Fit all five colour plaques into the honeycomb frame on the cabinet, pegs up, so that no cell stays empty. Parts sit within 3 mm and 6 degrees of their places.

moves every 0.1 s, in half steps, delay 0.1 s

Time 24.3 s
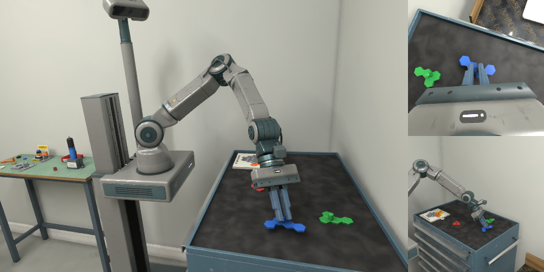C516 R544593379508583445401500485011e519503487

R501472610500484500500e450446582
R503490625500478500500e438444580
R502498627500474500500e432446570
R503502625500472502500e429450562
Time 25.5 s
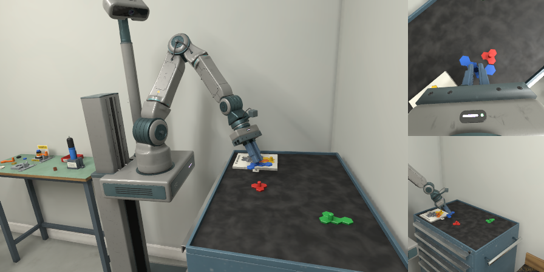C516 R544585454536583457423500436011e477478526

R504500627500470500500
R502502627502474500500e436506547
R503504625502476500500e440514548
R505514613500482500500e456524551
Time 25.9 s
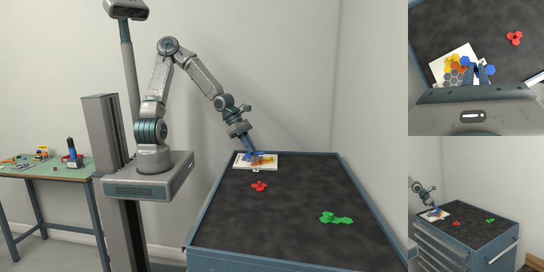C516 R544585481544583465438500422011e462479537

R504526594500490500500
R503532558
R500530522502498500500
R500518502
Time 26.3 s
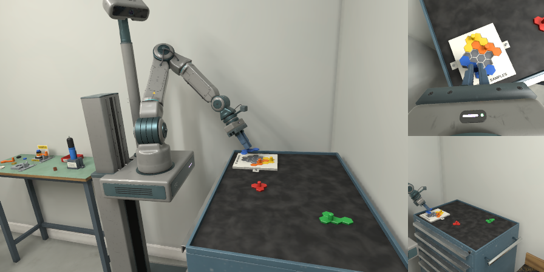C516 R544590501546583469445499416011e455485548

hold
hold
hold
R500510498500498500500
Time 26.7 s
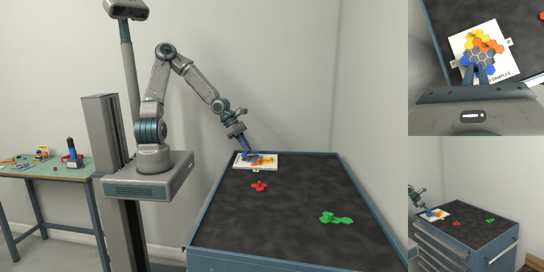C516 R544592502547583470445500416011e457484546

R502520500
R502522500
R500518500
R498514500
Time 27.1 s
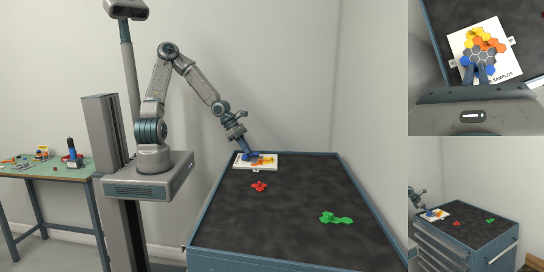C516 R544595502547583470446500416011e461484544

R500510500
R500506500
R500504500
hold
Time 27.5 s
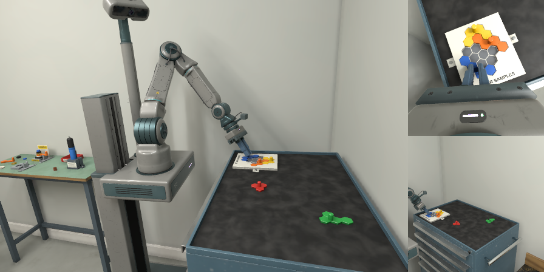C516 R544598502547583470446500416011e463484543

hold
R500502500500500500510
R500502500500500500508
hold
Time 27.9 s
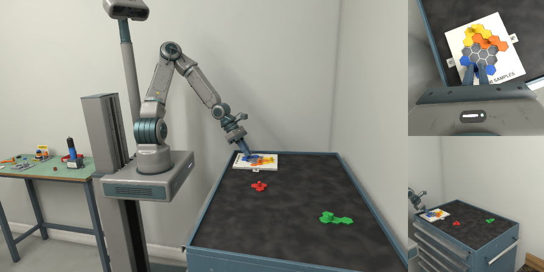C516 R544598502547583470446500416015e463484544

hold
R500498500
R500488500
R499474496
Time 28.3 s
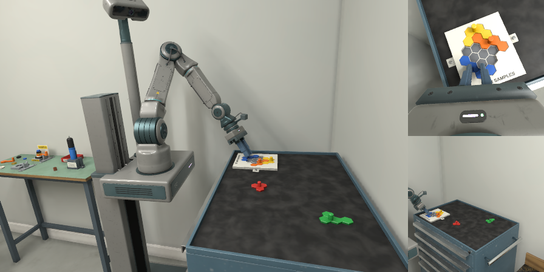C516 R544598502547583470446500416019e463484544

R497456481
R498448459500502500506
R496460424500510500500
R493478397500516502510
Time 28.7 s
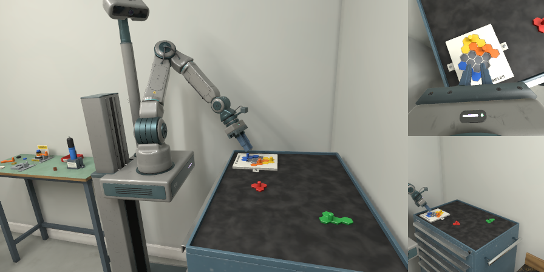C516 R544589496547583470445500416025e458482543

R494492383502518502500
R494500381502520502505
R492502380502522500500
R492502382500522500506
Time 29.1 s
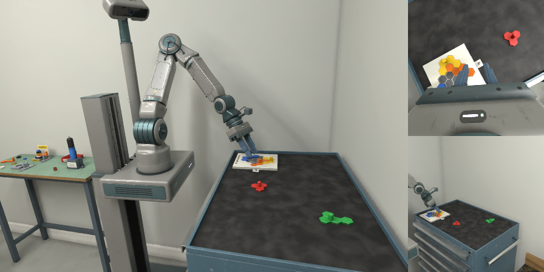C516 R543587471540584464434500425035e467477531

R492502382500520502500e553490425
R494506383502520502500e551494422
R495514389502518500500e551498416
R492524401500514500495
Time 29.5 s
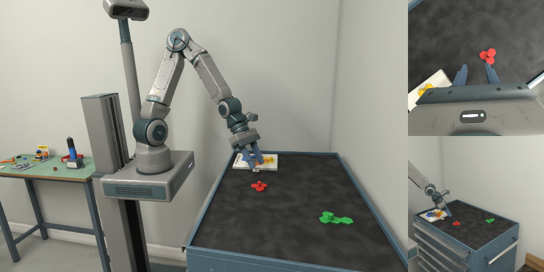C516 R543588446534585460424500436041e479475515

R494534434500508500500
R496540467500504500497
R498536489
R498526500
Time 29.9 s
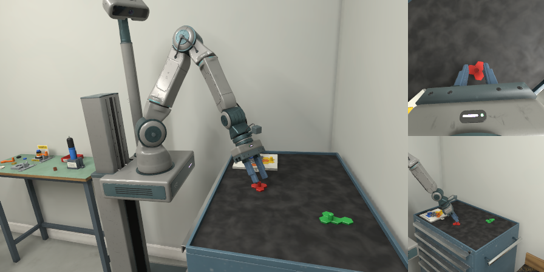C516 R542596434532585458420500440034e487475499

R500514502
hold
R500500500
hold
R500500500500500500466
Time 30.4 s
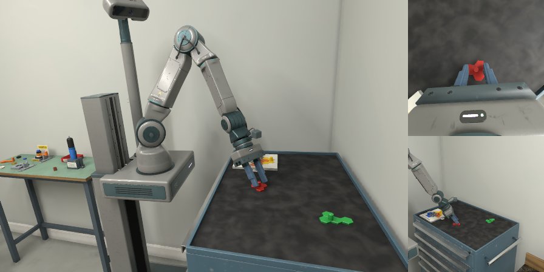C516 R542598434532585458420500440034e489476495

R500500500
hold
hold
R500496500
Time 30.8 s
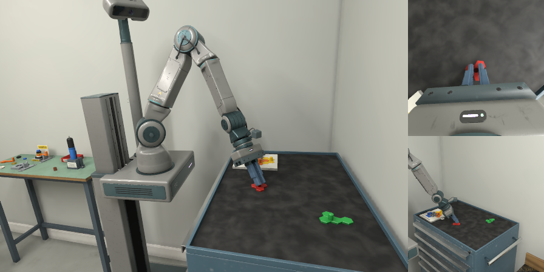C516 R542598434532585458420500440011e489476495

R500486500
R500474502
R502456513500498500500
R503442527500496500500
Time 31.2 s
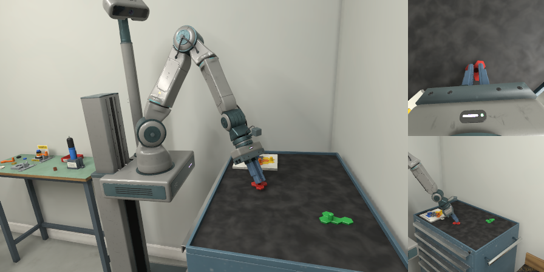C516 R542596434532585458420500440011e487476498

R508448556500492500500e460496584
R511466590500484500500
R515484613498480500500
R515494623500476500500
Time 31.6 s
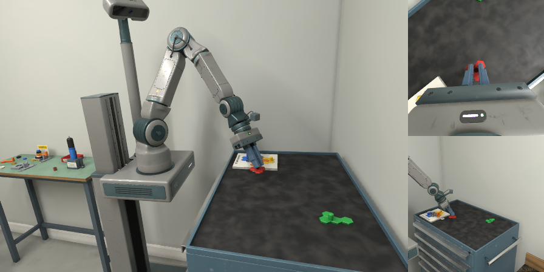C516 R543586446535585461425500434011e479474514

R517500623500476500500
R516502621500476500500
R515506615500478500500
R513512602500484500500
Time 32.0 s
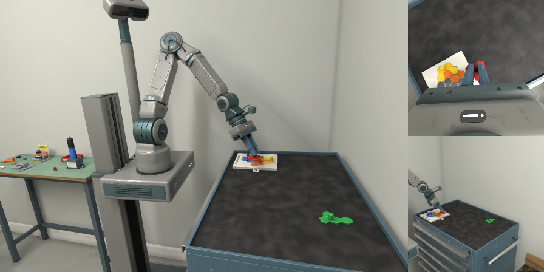C516 R546585472541585466437500423011e468476529

R511520573502490500500
R507524540
R501518515
hold
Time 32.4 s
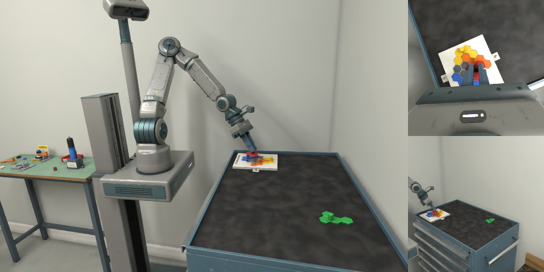C516 R547589488543585470443500418011e465480537

hold
hold
R500502498
R500514500
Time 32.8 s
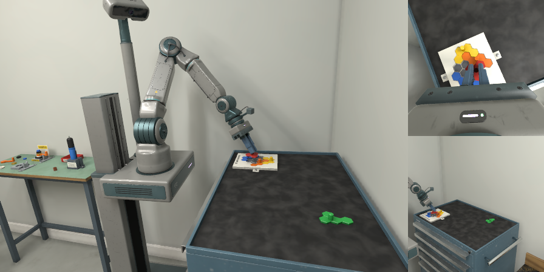C516 R547590489543585470443500418011e465480536

R500526500
R500530498
R500526498
R500520500500498500500
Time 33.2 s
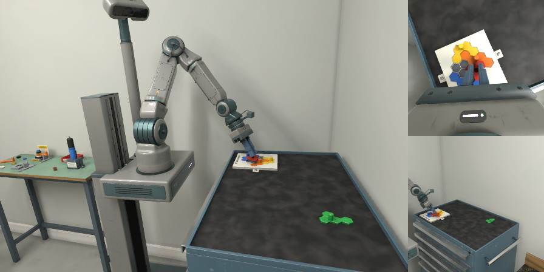C516 R547594489543585470443500418011e469480534

R500514502
R500508502500500500500
R500506500
hold
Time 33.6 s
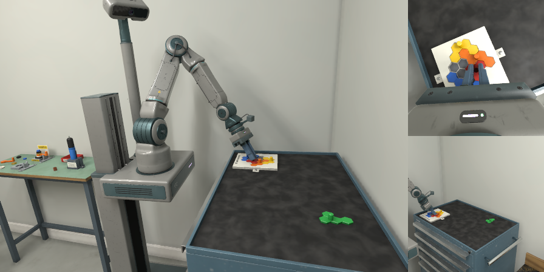C516 R547597489544585470444500417011e472479531

hold
R500502500500500500510
R500502500500500500508
R500498498
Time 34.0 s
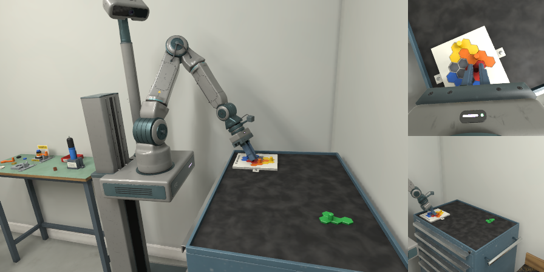C516 R547598489544585470444500417021e473479531

R500486498
R501472496
R504456480500502500500e471496511
R510446457500506500504e482494501
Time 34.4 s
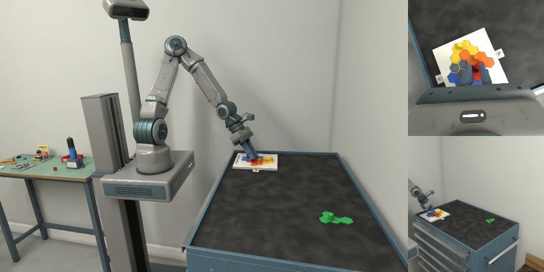C516 R548595488544585470444500417019e470479533

R519460422500516500500
R525480399498528500503
R529494391498538500500
R526498395498544498503
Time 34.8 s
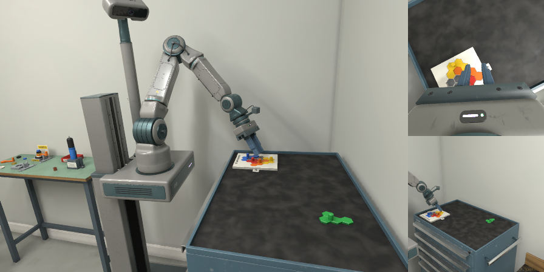C516 R551587474540585465435500424025e473480533

R524500397498548498500
R524502397498548498503
R524502397496548499500e595580502
R523500399496548499500e594582487
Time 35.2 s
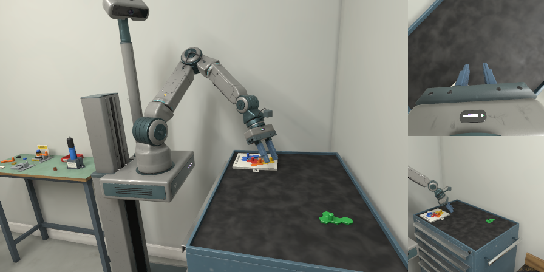C516 R558587452527584453413500451031e492494537

R523500399498548500500e592584475
R523500399498546500505e591588460
R523502399498546500500e585586447
R523500401496546497503e578582431
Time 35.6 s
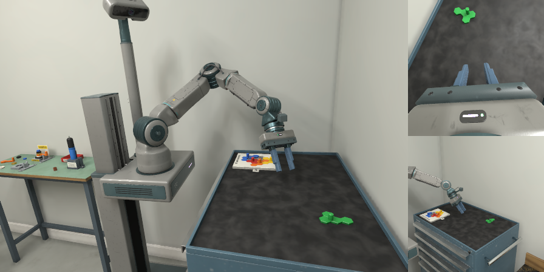C516 R563587430509583445401499484036e512512532

R523500401496546499500e571578418
R523500401498546500503e561570402
R525502401498546500500e552564386
R525504399498544500500
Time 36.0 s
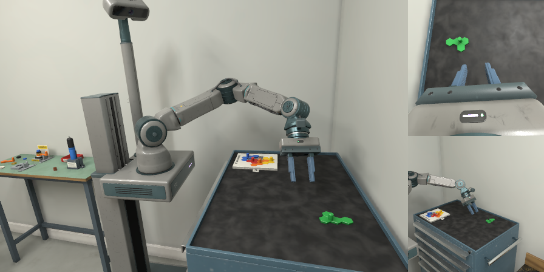C516 R569587409489582444402500518042e528529515

R525512399498534500500
R522522404498524500494
R517536434500514498500
R511542465500506498492
